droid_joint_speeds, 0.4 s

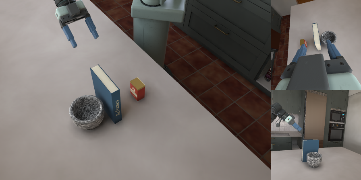R joints 20 114 155 193 44 -88 -56, 895 -151 296, 55 54 -64, 71 -71 0, 72. Camera 1509 128 837, -61 -10 -78, -17 99 1

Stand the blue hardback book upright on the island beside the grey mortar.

[0.03, 0.03, 0.002, 0.002, 0.01, -0.04, 0.01, 0.23]
